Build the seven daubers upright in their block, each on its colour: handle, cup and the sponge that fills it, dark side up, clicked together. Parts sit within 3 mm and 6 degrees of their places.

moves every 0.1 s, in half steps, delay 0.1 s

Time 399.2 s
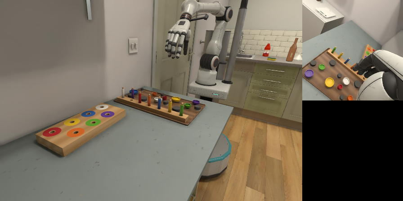C522 R544530507500600500453500412136t521485675i530648677m506649678r482650673l460647646e634468604

hold
B501502500
B503507500
B505515500
B508523500
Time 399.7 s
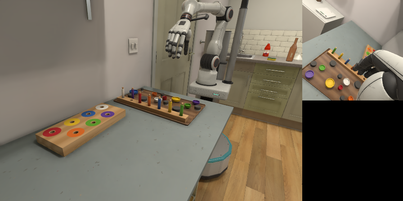C522 R545530506500600500453500412136t521485675i530648677m506649678r482650673l460647646e635468603

B511530499
R501500498 B514537499
B516543500
B518549500
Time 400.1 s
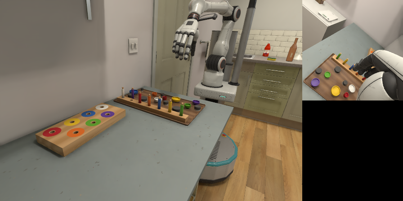C522 R555530495500600500453500412136t521485675i530648677m506649678r482650673l460647646e644468593

B519553499
B520557499
B522561499
B524564499
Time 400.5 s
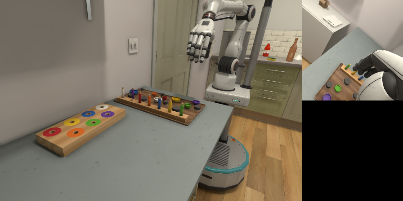C522 R572530476500600500453500412136t521485675i530648677m506649678r482650673l460647646e660468576

B524566499
B524568499
B524567499
B524566500
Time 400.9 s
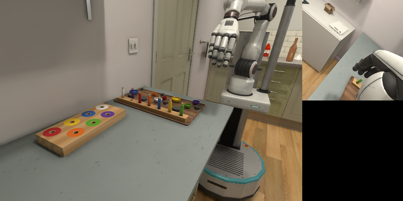C522 R592530453500600500453500412136t521485675i530648677m506649678r482650673l460647646e681468553

B524564500
B523561499
B522559499
B520555499
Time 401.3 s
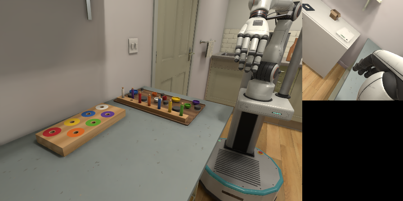C522 R612530431500600500452500412136t521484675i530648677m506649678r482650673l460647646e701468531

B518549499
B516544499
B514539500
B511532500
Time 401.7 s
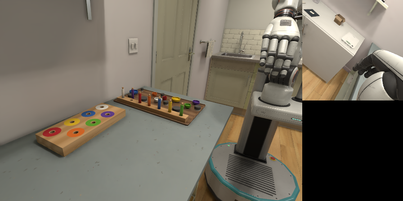C522 R627530415500600501452500412136t521484675i530648677m506649678r482650673l460647646e716468513

B509525500
B506517500
B503510500
hold
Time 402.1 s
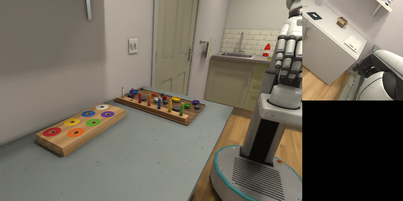C522 R634530407500600501452500412136t521484675i530648677m506649678r482650673l460647646e724468504

hold
hold
hold
hold
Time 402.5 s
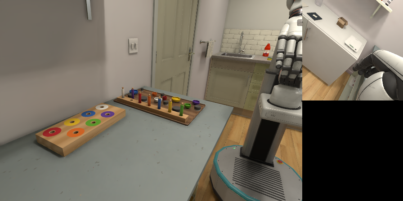C522 R634530407500600500452500412136t521484675i530648677m506649678r482650673l460647646e725468504

B501501499
B504503494
B509507487
B515511479
B520515472
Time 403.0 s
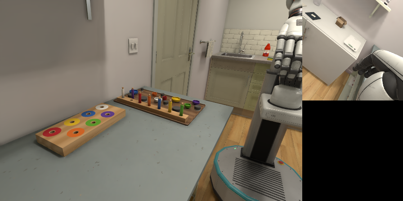C522 R632530407500600500450500413136t521484675i530648677m506649678r482650673l460647646e726468501

B526518464
B531521457
B535524451
B540528444
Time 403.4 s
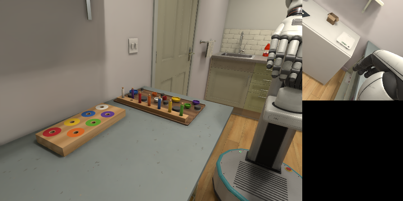C522 R624530403500600500442500419136t521484675i530648677m506649678r482650673l460647646e727468487

B544530438
B549532433
B552534429
B554535425
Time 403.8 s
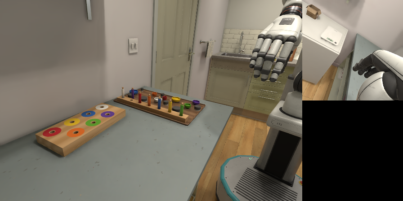C522 R609530398500600500428500431136t521484675i530648677m506649678r482650673l460647646e725468462

B557537421
B558538420
B560539418
B560539417
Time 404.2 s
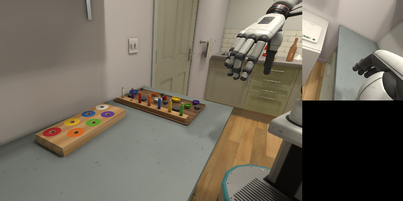C522 R589530396500600500414500450136t521484675i530648677m506649678r482650673l460647646e717468431

B560539417
B560539417
B559538419
B558538420
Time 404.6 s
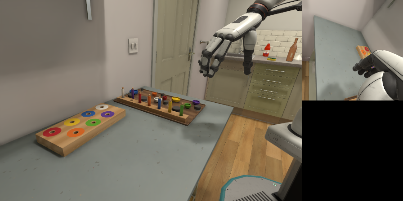C522 R568530398500600500404500473136t521484675i530648677m506649678r482650673l460647646e700468401

B556536423
B554535426
B550533431
B546531435
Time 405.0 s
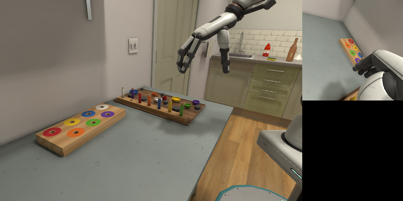C522 R549530406500600500400500496136t521484675i530648677m506649678r482650673l460647646e678468377

B542529440
B538526446
B533523453
B529520460
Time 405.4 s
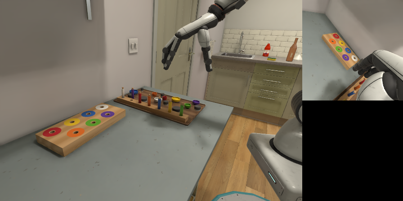C522 R535530415500600500401500514136t521484675i530648677m506649678r482650673l460647646e658468363

B524517467
B518513474
B512509482
B507506489
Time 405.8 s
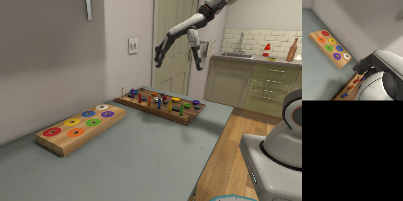C522 R529530421500600500403500525136t521484675i530648677m506649678r482650673l460647646e645468357

hold
hold
hold
hold
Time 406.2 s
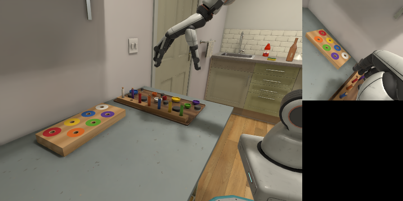C522 R528530423500600500404500527136t521484675i530648677m506649678r482650673l460647646e642468356

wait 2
Ri501500500r500493501l500499500
Ri502500500m501500500r500461498l502479508
Ri503500500m503500500r502416467l507436502
Rr503419431l510413468
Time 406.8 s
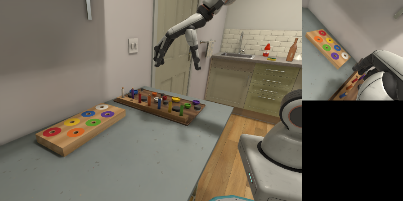C522 R528530423500600500404500527136t521485675i531648677m506649678r482623673l461634651e643468356

Rm502500500r502455431l507434435
Rr501490456l503474440
Ri501500500r501500485l500500469
Rr501499494l500501492
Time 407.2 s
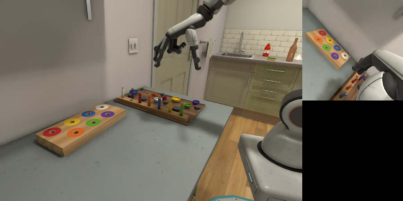C522 R528530423500600500404500527136t521484675i533648677m509649678r485557598l469554590e643468356

R496500505t500504501i500493501m500496500l501501497
R487504513501500506500t500510501i500487501m500490500l501500498
R475510526501500508500t500511501i500486500m500488500
R458518541t500513500i500489500m500488500
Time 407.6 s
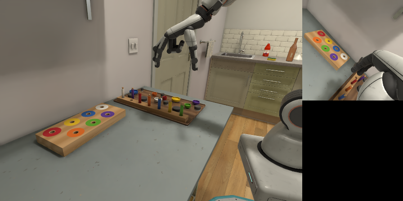C522 R526530424498600501404498526127t522491677i533638678m509642678r486557594l470555585e642467356

R442528551t500512500i500489500m500488500
R436538556t500513500i500487500m500488500
R435544558t500513500i500488500m500488500
R437548558t500512500i500488500m500488500
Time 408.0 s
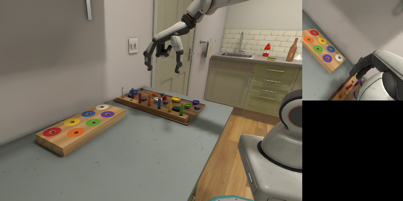C522 R513537436498600500404498526096t522507677i533622678m509627678r486557594l470555585e630465365

R439550556t500511500i500488500m500488500
R441554556t500510500i500488500m500488500
R443558554t500510500i500488500m500488500
R446560549t500509500i500488500m500488500
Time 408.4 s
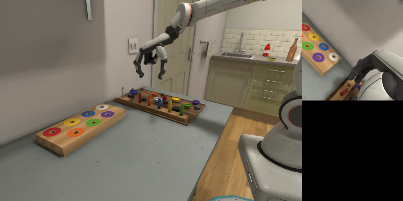C522 R500548448498600500404498526067t522521677i533607678m509612678r486557594l470555585e614465378

R455558541t500509500i500488500m500488500
R464550533t500509500i500489500m500488500
R474540523t500510500i500495500m500488500
R485528513503502502500t500510500i500496500m500495500
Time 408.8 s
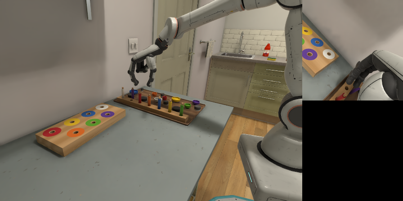C522 R490560456498600500404498526041t522532677i533593678m509596678r486557594l470555585e602468388

R492516507t500502500
Rt500508498i500493498m500495498r500501498l500500498
Rt500502500i500499500m500498500r500501500l501500500
Rt500504500
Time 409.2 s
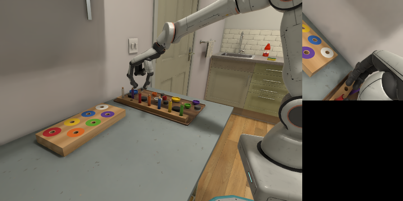C522 R488564458497600501404497527027t522540676i533587677m509590677r486557593l470555584e599470390

Rt500498501r500500501l500500501
Rt500509498i499496499m500495498r500500498l500500498
Rt499500500i500501500m501500500r500499500l500501500
R504498498t500501500m500501500l501500500
Rt500497501r500500501
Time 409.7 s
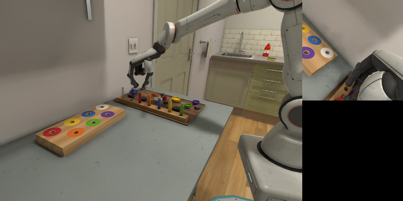C522 R488564457497600501404497527020t522546675i533587677m509587677r486557593l470556583e599470390

hold
hold
R503508502
R504522505
R502534504
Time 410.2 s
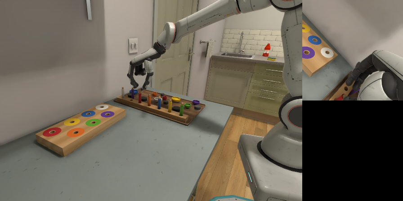C522 R488564458497600501404497527026t521543676i533590678m509590678r486557594l470555584e599470390

R500538503
R502536501
R503530500
R503520500
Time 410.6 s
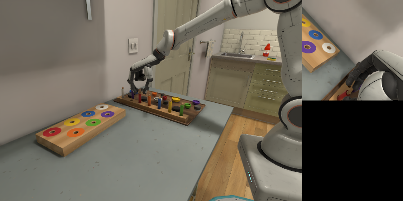C522 R488573458497600501404497527026t521543676i533590678m509590678r486557594l470555584e597471392

R501512498
hold
hold
hold
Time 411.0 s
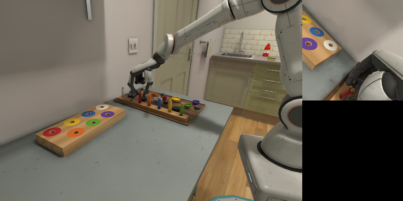C522 R488576458497600501404497527026t521543676i533590678m509590678r486557594l470555584e596471393

R503500500t500505500i500495500m500496500
R503502500
Ri500495500m500496500
Rt500504500i500495500m500496500
R501498498i500495500m500496500
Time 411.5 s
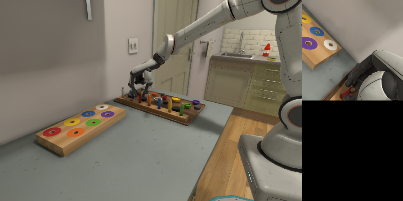C522 R488576458497600501404497527017t522547676i533585678m509586678r486557594l470555584e596471393

Rt500503500i500494500m500496500
Rt500504500i500494500m500495500
Ri500494500
Rt500499500i500499499m500495500
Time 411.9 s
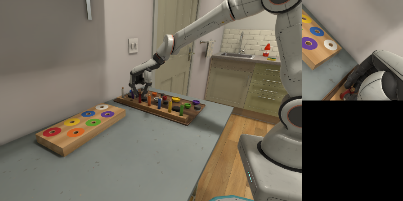C522 R488576458497600501404497527009t522550677i534579679m509581678r486557594l470555584e596471393

Rm500495500
Rm500495500
R501496498t500504499i500498500m500501500
R501482498t500509498i499496500m500500499r500501497l500500498
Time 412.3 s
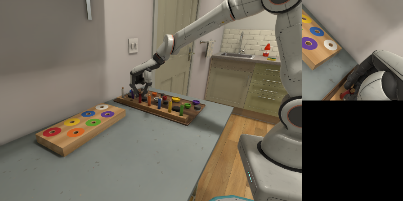C522 R488576458497600501404497527007t521549677i534578678m509576678r486557594l470555584e596471393

R500464497t500508498r500500496l500500496
R488450486t501507498m500498498r500500496l501500496
R473448469t501507498i499495498m500497498r500500496l501501496
R452460448r500500496l501501496
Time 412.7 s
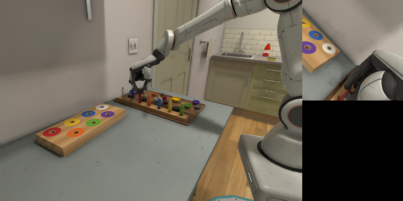C522 R487570457497600501404496527005t521551676i534578679m509578678r486557590l470556581e597470392

R436474430500498500500t501508498m500496499r500500496
R427484421t501509498i499495498m500496498r500501496l500501497
R426488422500498500500t502510497i499494498m500495498r500501496l500501497
R428492423t502511497r499501496l500501497
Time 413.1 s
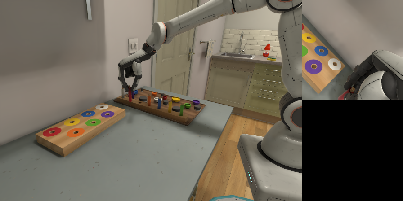C522 R474564443497600501404497526004t521551676i534577678m509577678r486557585l470557577e594471388

R427494421499498502500r499501497l500501497
R429496422r499501497
R428496423500498503500r500502498l500501498
R428496423
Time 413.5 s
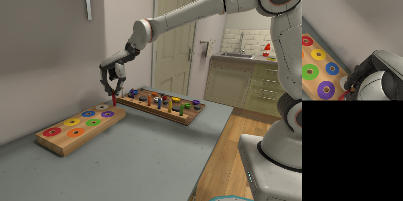C522 R458563426498600501403498525004t521552676i534577678m509577678r486558581l469558573e586474385

R427498421499498502500
R427500421499496502500r499502499
R428500423
R428500423
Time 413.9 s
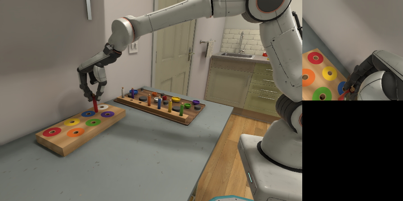C522 R442563409498600501403498524004t521552676i534577678m509577678r486560580l469559572e575479382

R429500425500498503500
R429502425
R431502429
R442504437499498502500
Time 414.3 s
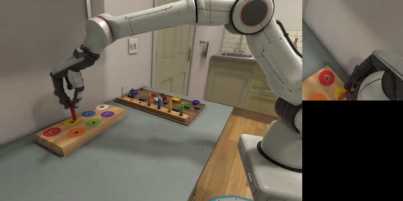C522 R426563392498600501403497522004t521552676i534577678m509577678r485561579l469559572e563488377

R453506450t502510497i498493497
R469506468
R482506481
R495502494
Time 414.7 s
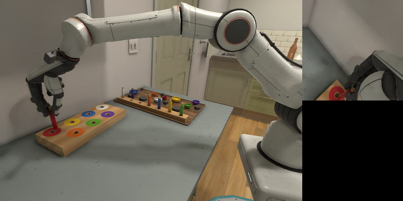C522 R415565381498600501402498522004t521552676i534577678m509577678r485561579l469559572e554498373

hold
R503498502
R503498502499500502500
hold
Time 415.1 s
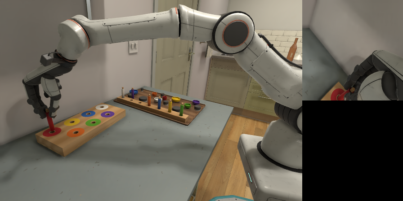C522 R414566380497600501402497522004t521552676i534577678m509577678r485561579l469559572e553498373

hold
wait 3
R502496504
hold
R503498502
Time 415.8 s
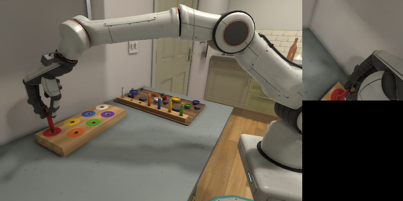C522 R414566380497600501402497522004t521552676i534577678m509577678r485561579l469559572e553498373

hold
hold
R499498504497500500500
R495498509494500501500
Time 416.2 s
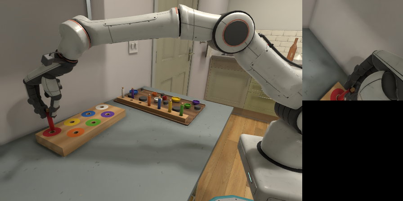C522 R414566380497600500402497522004t521552676i534577678m509577678r485561579l469559572e553498373

R497502508
R500506503
R503512500
R504516501
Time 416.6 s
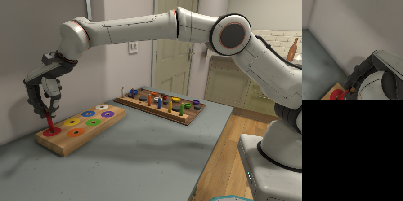C522 R413567381497600498402497522004t521552676i534577678m509577678r485561579l469559572e552500374

R503522500
R502526501
R502526501
R504520501
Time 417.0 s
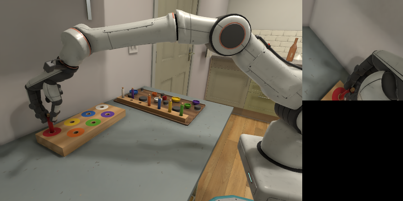C522 R413572381497600498402497522004t521552676i534577678m509577678r485561579l469559572e552500374

R504510501
R502504501
R502500501
hold
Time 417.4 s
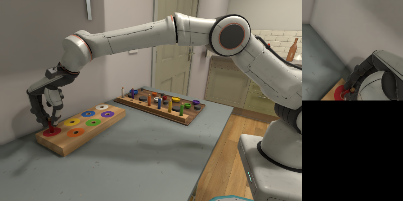C522 R413575381497600498402497522004t521552676i534577678m509577678r485561579l469559572e552500374

hold
hold
R502498501t502505499i499496499m500498499
R500498503t500500501i500499500m500499500
R500498503t500499500i500501500m500501500
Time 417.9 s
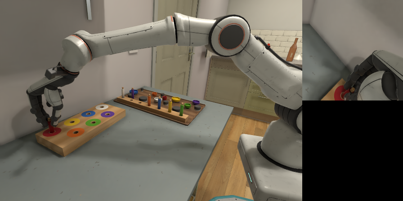C522 R413575381497600498402497522004t521551677i534577678m509577678r485561579l469559572e552500374

R499498502t500499500i500502500m500502500
R499500502t500498499i500503500m500503500
R498498503t500497500i500503500m500503500
R498496503t500491500i500510500m500511500r500498505l501498505
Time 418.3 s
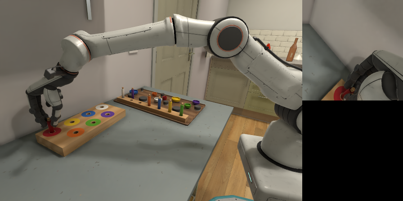C522 R412576381497600498402497522009t521549677i534580678m509580678r485561579l469559572e551501374

R499492502t500490500i499512500m500512500l500498504
R502480501503500500500t500493500r500497510l501497508
R508462503506500499500t500498500l501499505
R526448518504500501500t500501500i500501500r500500505
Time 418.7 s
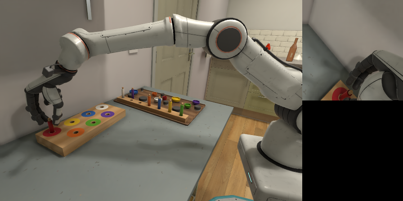C522 R412573382497600499402497522030t521540677i533592678m509592678r486558587l469556579e550502374

R550444537r500500503l501500502
R571456555r500500503l500500502
R582474564l500500502
R588486569r500499502l500500503
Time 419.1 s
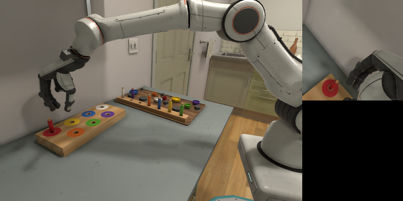C522 R423563390496600501402496522030t521541677i534592678m509592678r486558592l469556582e560491376

R591490568l501500502
R591494568r500500501
R588496566
R588498569
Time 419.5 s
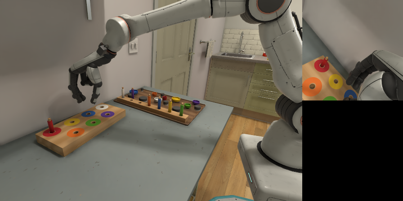C522 R442562405495600501402495522030t521541677i534592678m509592678r486557594l470556584e575479380

R588498569
R588500569
R590500567
R590500567
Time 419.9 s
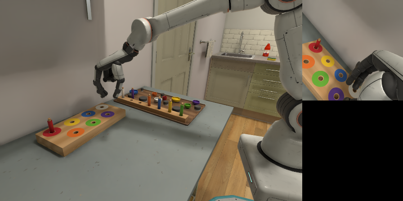C522 R461562420496600501402495522030t521541677i534592678m509592678r486557594l470556584e589472383

R588502569
R588504569
R588504566
R588504566
